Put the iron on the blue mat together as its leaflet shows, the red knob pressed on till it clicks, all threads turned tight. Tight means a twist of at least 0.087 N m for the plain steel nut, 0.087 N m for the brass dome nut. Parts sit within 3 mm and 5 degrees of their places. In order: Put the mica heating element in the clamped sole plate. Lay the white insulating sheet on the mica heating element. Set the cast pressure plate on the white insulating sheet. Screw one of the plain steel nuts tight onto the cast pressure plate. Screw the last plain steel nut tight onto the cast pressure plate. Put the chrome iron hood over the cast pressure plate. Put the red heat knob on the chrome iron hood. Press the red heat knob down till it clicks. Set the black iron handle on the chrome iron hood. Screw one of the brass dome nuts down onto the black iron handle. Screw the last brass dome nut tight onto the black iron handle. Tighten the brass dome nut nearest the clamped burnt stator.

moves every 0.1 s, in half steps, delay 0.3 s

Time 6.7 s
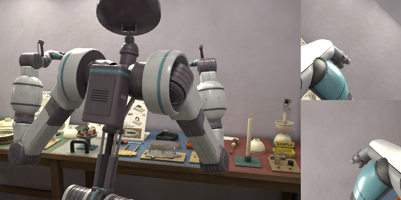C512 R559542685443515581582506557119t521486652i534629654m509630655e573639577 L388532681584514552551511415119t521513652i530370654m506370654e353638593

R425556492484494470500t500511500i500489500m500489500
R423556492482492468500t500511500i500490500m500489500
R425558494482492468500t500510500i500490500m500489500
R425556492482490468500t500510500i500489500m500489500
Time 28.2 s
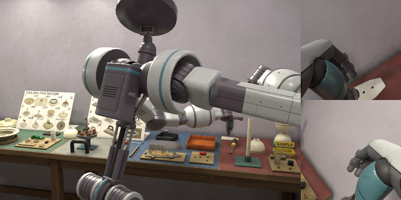C512 R656588595527595514591470528061t521517653i534599654m509599654e629560465 L632656751511593535472537411024t522464653i534420654m509420655e506616675

L502522507
hold
hold
hold
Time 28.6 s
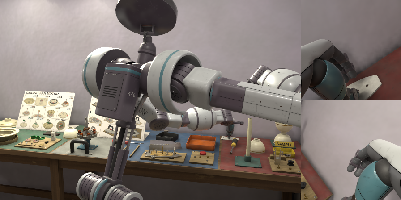C512 R656588595527595514591470528061t521517653i534599654m509599654e629560465 L633663754511593536472537412024t522464653i534420654m509420655e509615674

Lt499501500
hold
L500504500
L499504498
L496504493
L496504486t499503501
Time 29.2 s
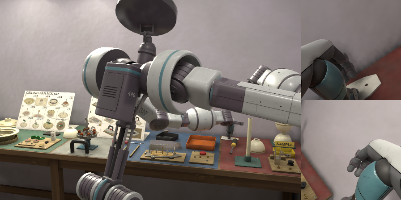C512 R656588595527595514591470528061t521517653i534599654m509599654e629560465 L633663754511593536472537412023t522463653i534420654m509420655e509615674

L495504482
L494502477t499505501
L494502477t499506501
L496504480t499506501
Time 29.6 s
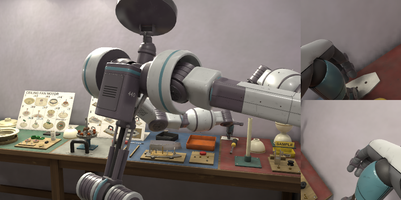C512 R656588595527595514591470528061t521517653i534599654m509599654e629560465 L632663751511593536472538412021t521461653i534420654m509420655e507617673

L498500485t500502500
L499502489
hold
Lt501502501
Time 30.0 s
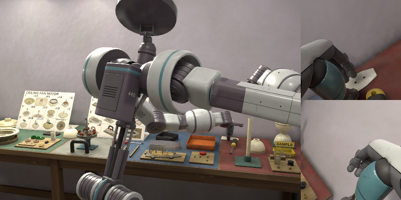C512 R656588595527595514591470528061t521517653i534599654m509599654e629560465 L631663747511593536472538412024t521464653i534420654m509420655e505620672

Lt501503501
L500498500t501506501i500498500m500498500
L500490500498500501500t501510501i500494500m500494500
L501484498496500501500t501514500i500491500m500491499
L501484498493500502500t500513500i500489500m500489500
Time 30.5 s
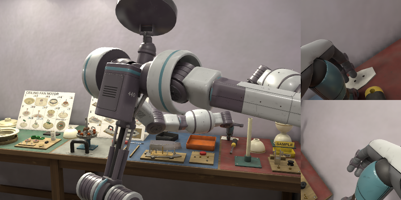C512 R656588595527595514591470528061t521517653i534599654m509599654e629560465 L631663746511593536472537412026t521465653i534419654m509419655e505620672

L498492499491500503500t500510499i500489500m500489500
L499494502489500503500t499508499i500489500m500489500
L500498500487498502500t500509500i500489500m500489500
L500500500488498505500t500510500i500489500m500488500
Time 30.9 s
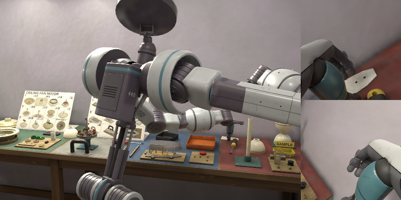C512 R656588595527595514591470528061t521517653i534599654m509599654e629560465 L631661746510594531471533410051t522479653i534407654m509408655e505619673

L499500502488500505500t500511500i500489500m500488500
L499500502489500503500t500511500i500489500m500488500
L499500502489500503500t500512500i500489500m500489500
L500500500489500503500t500512500i500489500m500489500
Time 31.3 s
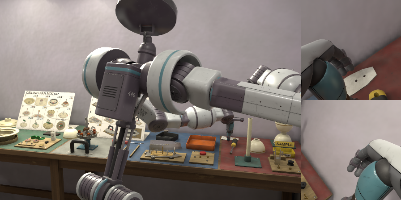C512 R656588595527595514591470528061t521517653i534599654m509599654e629560465 L630661746507597521471522407079t521492653i534392655m509392655e508616673

L500498500489498503500t500512500i500489500m500489500
L500500500488498505500t500511499i500489500m500489500
L499500502488500505500m500492500
L500498500489500503500
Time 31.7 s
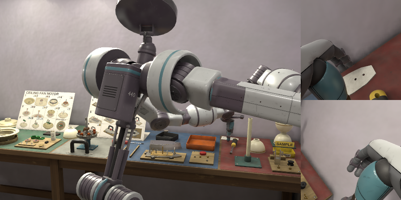C512 R656588595527595514591470528061t521517653i534599654m509599654e629560465 L630661746505599514471515405105t521505653i534380655m509380655e510614674

L500500500489500503500
L500500500489500503500
L499500502489500503500
L499500502493500502500i500499500
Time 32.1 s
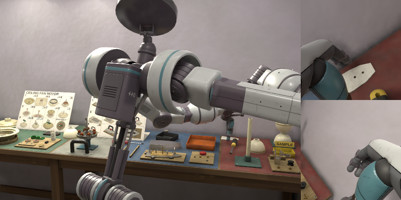C512 R656588595527595514591470528061t521517653i534599654m509599654e629560465 L630661745502600506471506405119t521512652i534373655m509372655e513611674

hold
hold
hold
hold
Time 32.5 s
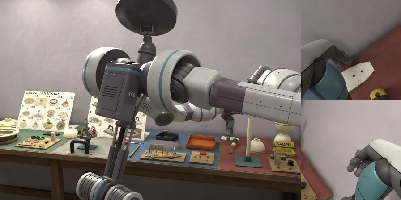C512 R656588595527595514591470528061t521517653i534599654m509599654e629560465 L630661745500600500471500404119t521512652i534372654m509372655e515609674

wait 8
L500502500
L501506504
L502510507
L503508505
L501510502
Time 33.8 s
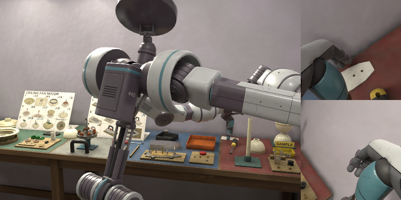C512 R656588595527595514591470528061t521517653i534599654m509599654e629560465 L630662746500600500471500404119t521512652i534372654m509372655e515608674

L501512502
L500512500
L500510500
L500512500
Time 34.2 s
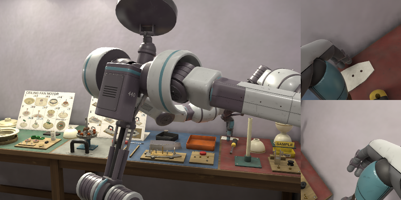C512 R656588595527595514591470528061t521517653i534599654m509599654e629560465 L631664747500600500471500404119t521512652i534372654m509372655e516608674

L500512500
L500508500
L500500500
hold
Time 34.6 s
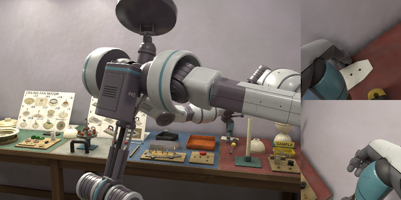C512 R656588595527595514591470528061t521517653i534599654m509599654e629560465 L631666747500600501471501404119t521512652i534372654m509372655e516608673

hold
hold
hold
hold
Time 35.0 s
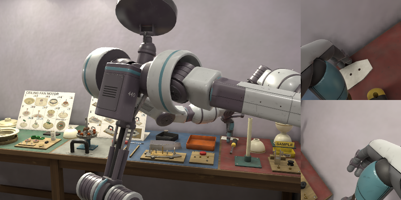C512 R656588595527595514591470528061t521517653i534599654m509599654e629560465 L631666747500600500471500404119t521512652i534372654m509372655e516608673

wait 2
L498502499t500495501i500502500m500501500
Lt500492501i500506500m500505500
Lt500489501i500509500m500508500
Lt500489500i500510500m500511500
Lt500489500i500510500m500512500
Lt500489500i500510500m500512500
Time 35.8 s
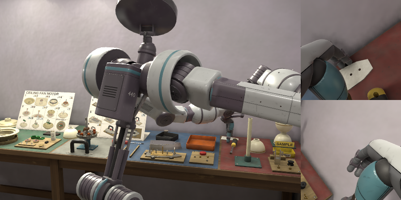C512 R656588595527595514591470528061t521517653i534599654m509599654e629560465 L630666747500600501471501404104t521503653i534380654m509376654e516608673

Lt500489500i500511500m500512500
Lt500489500i500511500m500512500
Lt500496500i500506500m500512500
Lt500497500i500505500m500505500
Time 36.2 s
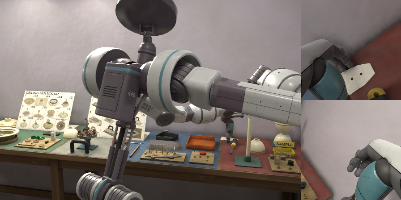C512 R656588595527595514591470528061t521517653i534599654m509599654e629560465 L630666747500600501471501404082t521492653i534391654m509388654e516609673

L502502501t500497500i500505500m500505500
Lm500504500
Lt500496500
Lt501494500i500503500
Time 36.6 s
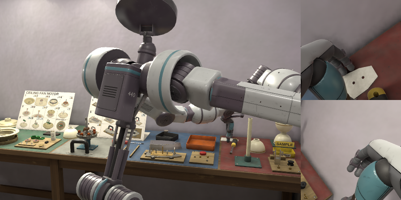C512 R656588595527595514591470528061t521517653i534599654m509599654e629560465 L630666747500600500471500404069t521487653i534398654m509397654e516608673

Lt502474497i499513499m500511498
Lt503458491i498522497m499520495
Lt503464491i498518497m499517496
Lt502477494i499510498
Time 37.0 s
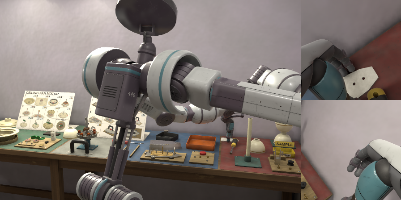C512 R656588595527595514591470528061t521517653i534599654m509599654e629560465 L631666746500600500471500404048t522474653i533407654m509405654e516608673

Lt502484497i500507499m500511498
L499502502t501492499i500503500m500508499
Lt501499499i500499500m500504499
L501502504t500506500i501495501m501500500
hold
Lt500506501m500499501
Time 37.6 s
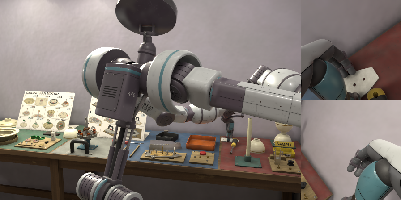C512 R656588595527595514591470528061t521517653i534599654m509599654e629560465 L631665747500600500471501404045t522474653i533411654m509405654e516608673

L501502502t500505500i500495500m499496500
L501502504t500501500i500498500m499500500
L501502504t500503500i500494500m500497500
L500500500t500504500i500495500m500498500
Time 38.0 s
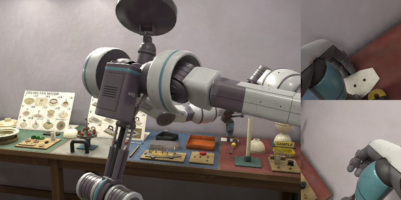C512 R656588595527595514591470528061t521517653i534599654m509599654e629560465 L631666747500600500471500404052t521479653i534407655m509405655e517608673

Li500494500
Li500498500
Lt500500501
Lt500499500i500501500
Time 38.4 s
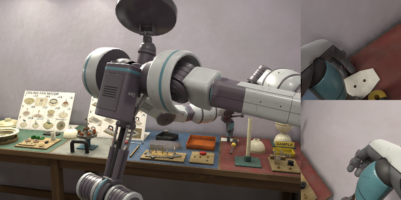C512 R656588595527595514591470528061t521517653i534599654m509599654e629560465 L631666747500600500471500404061t521483653i534401655m509402654e517608673

hold
L502502499500496500500
L502504499500492500500
L501504498500492500500
L500506500
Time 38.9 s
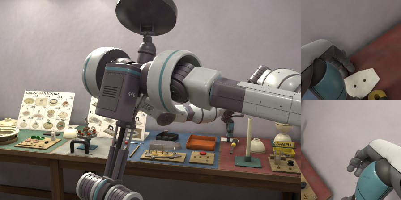C512 R656588595527595514591470528061t521517653i534599654m509599654e629560465 L631666747500600500473500404061t521483653i534401655m509402654e517607673

hold
L500504500
hold
hold
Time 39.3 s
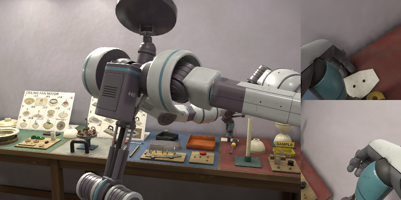C512 R656588595527595514591470528061t521517653i534599654m509599654e629560465 L631666747500600500475500403061t521483653i534401654m509402654e519607672

hold
Lt501497500i500504500m500503500
Lt501495500i500505500m500505500
hold
L500502500i500505500m500505500
Lt500496500i500505500m500505500
Lt500496500i500505500
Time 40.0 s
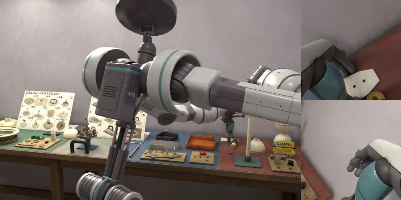C512 R656588595527595514591470528061t521517653i534599654m509599654e629560465 L631666747500600500475500403056t521481653i534403655m509406654e519607673

Lt500496500i500505500m500505500
Lt500496500i500505500m500505500
Lt500496500i500505500m500505500
Lt500501500i500505500m500500499
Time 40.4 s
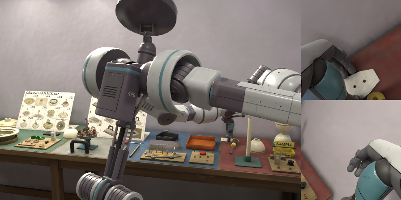C512 R656588595527595514591470528061t521517653i534599654m509599654e629560465 L631665747500600500475500403048t521477653i534409655m509408655e519607673

Li500505500m500500499
Li500505500
L501502498i500506500
Li499506500
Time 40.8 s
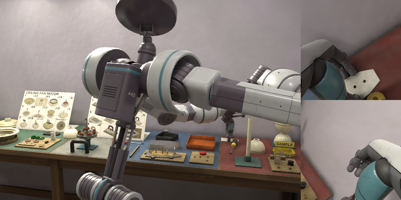C512 R656588595527595514591470528061t521517653i534599654m509599654e629560465 L631665747500600501475501403045t521477653i534414655m509409654e519607673

Lt500494500i499503499m500502500
Lt501489499i499505498m500504499
Lt501484498i499506498m500506499
hold
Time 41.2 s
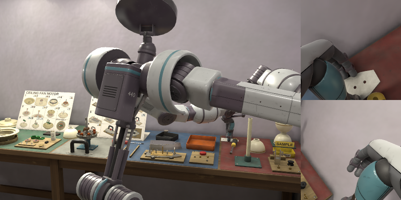C512 R656588595527595514591470528061t521517653i534599654m509599654e629560465 L631665747500600501475501403044t521477653i534417655m509409654e519607673

hold
Lm500506498
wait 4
L501496504
L502486509
L502470507
L501458502
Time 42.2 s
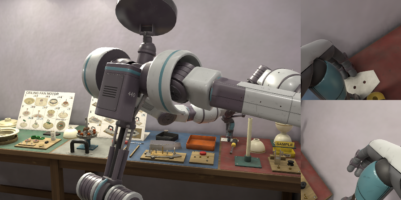C512 R656588595527595514591470528061t521517653i534599654m509599654e629560465 L631665748500600500475500403043t521476654i534416655m509409654e519607673

L499454496
L495452490500502500500
L485446473501504496500
L478438454504506495500
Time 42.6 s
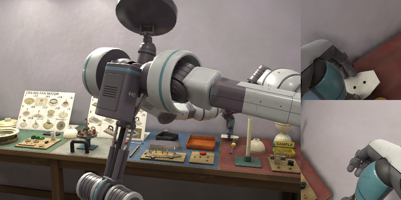C512 R656588595527595514591470528061t521517653i534599654m509599654e629560465 L631657748500600500475501403043t521476654i534416655m509409654e518605674

L471434441506508493500
L469430435506510493500e441540510
L465436427504510493500e443536508
L465444423504510493500e448534501
